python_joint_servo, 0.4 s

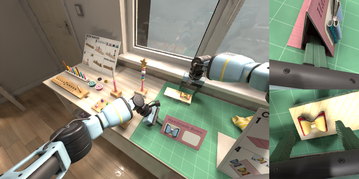R joints 119 40 -114 56 -76 71 -131, 634 -402 844, 2 -1 -100, 57 82 1, 78. L joints 85 -9 -79 44 115 -63 93, 452 -204 778, -41 -73 -55, -87 49 -1, 0. Torso joints 406. Base. Camera 194 -8 1316, 72 -8 -69, -11 -99 0
right.servo_j([2.075, 0.695, -1.986, 0.981, -1.331, 1.247, -2.285])
right.gripper.move(0.078)
left.servo_j([1.480, -0.154, -1.380, 0.775, 2.006, -1.105, 1.625])
left.gripper.move(0.000)
torso.move(0.406)
base.move(0.000, 0.000, 0.000)

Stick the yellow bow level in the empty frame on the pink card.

right.servo_j([1.981, 0.645, -1.968, 0.856, -1.322, 1.197, -2.345])
left.servo_j([1.475, -0.166, -1.397, 0.746, 1.989, -1.103, 1.623])
